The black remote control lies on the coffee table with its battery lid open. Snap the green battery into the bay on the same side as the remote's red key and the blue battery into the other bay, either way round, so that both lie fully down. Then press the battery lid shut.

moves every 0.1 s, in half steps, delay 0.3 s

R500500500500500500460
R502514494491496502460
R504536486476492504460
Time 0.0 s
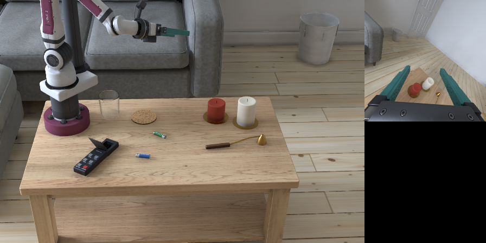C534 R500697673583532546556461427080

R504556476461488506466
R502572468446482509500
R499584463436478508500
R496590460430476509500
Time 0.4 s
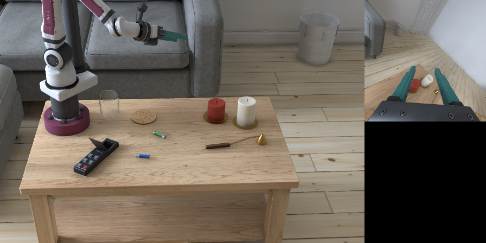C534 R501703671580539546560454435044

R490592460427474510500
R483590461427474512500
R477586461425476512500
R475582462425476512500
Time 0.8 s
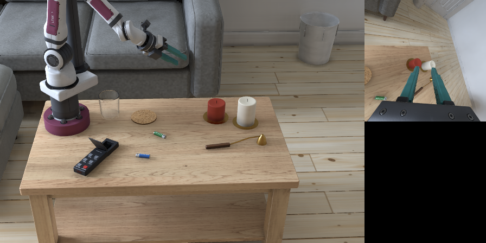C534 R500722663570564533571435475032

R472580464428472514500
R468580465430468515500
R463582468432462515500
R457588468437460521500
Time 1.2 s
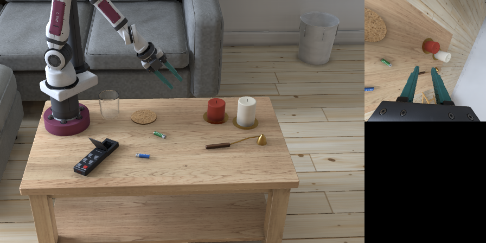C534 R496740654560580505576441527032

R454594472444460525500
R453596473452464527500
R461584482468474521500
R475564492484484512500
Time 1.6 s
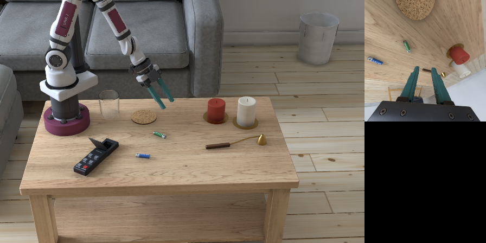C534 R488758647551584480567476570032

R488542499494492507500
R496522501
R499510502
hold
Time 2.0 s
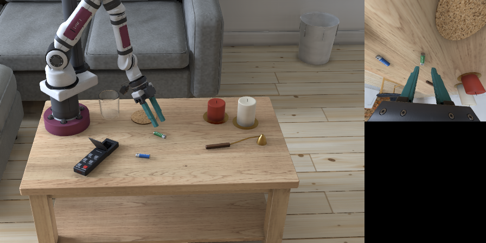C534 R481775644545585472554500584032

hold
R499502498
R495516495
R490532491
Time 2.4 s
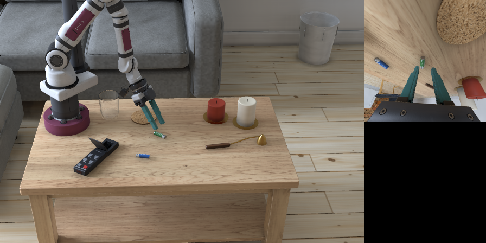C534 R481777644544585471554500584032

R494534492
R500526494
R501514496
hold
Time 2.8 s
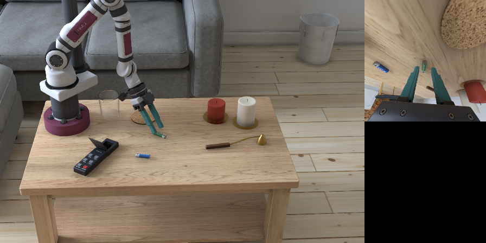C534 R480780643544585472554500584032

hold
R499500502500502500478
hold
R500500500500500500500
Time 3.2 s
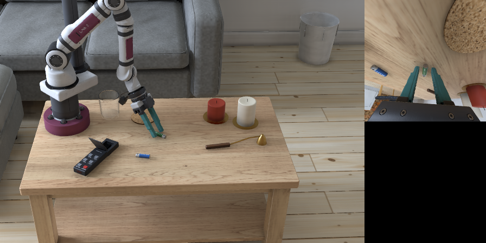C534 R480784642544585472554500584032

hold
hold
hold
R500500500500500500496
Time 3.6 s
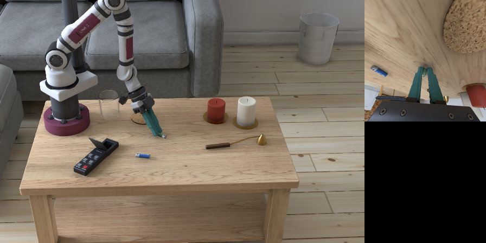C534 R480784642544585471555500584013

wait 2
R501476496498502499500
R503452490497506497500
R500440485494516492500
R497440479490528489500
R487448472489538487500
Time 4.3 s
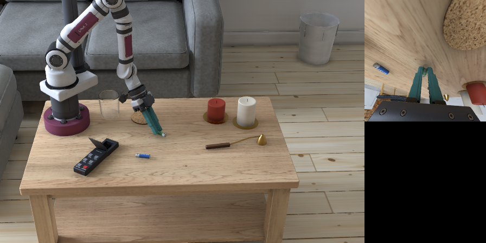C534 R480780642544584470555500583013

R472458464487546488500
R457468460486550492500
R442476462488554497500
R430486466498560501500
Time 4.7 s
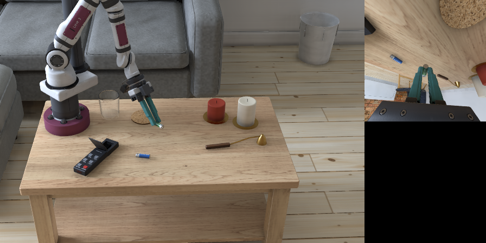C534 R478768637543579455573499568013

R423496472507566504500
R422504476518568503500
R425508479526568503500
R430508484533568500500
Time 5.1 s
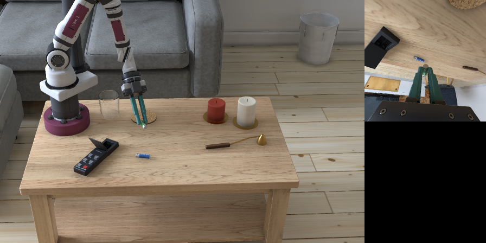C534 R465764629521576439595500533013

R438506492535564499500
R453512496534556494500
R468520498531546492500
R479526494521532491500
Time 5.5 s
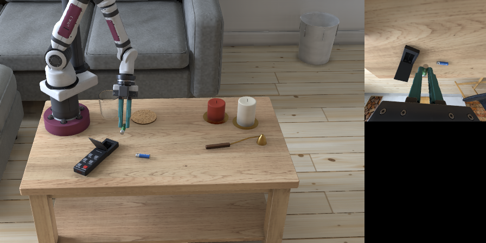C534 R449765625493588454598499483013

R487530493512518493500
R493524496505508497500
R496514499
hold
